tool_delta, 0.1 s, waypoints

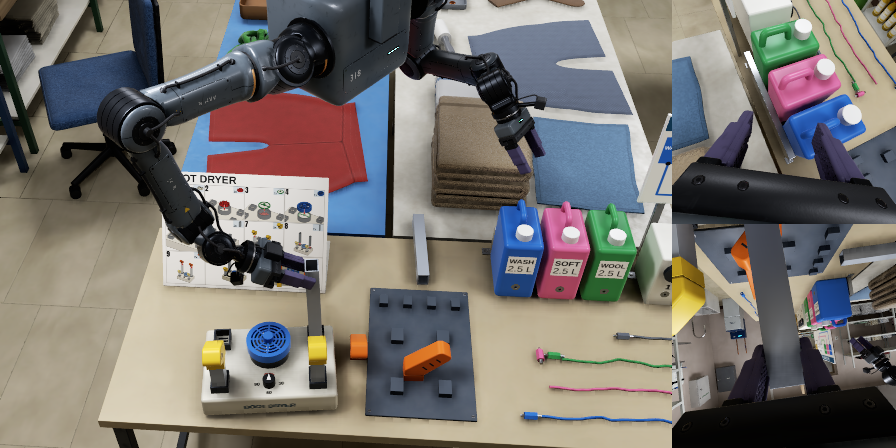R -57 1252 1142, 90 44 4, -6 3 100, 37. L 484 1227 1501, 50 79 -36, -59 0 -81, 70. Base. Camera 2383, 0 69 72, 100 0 0

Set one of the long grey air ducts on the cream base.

R499495505499501502490 L500500500 B500500500
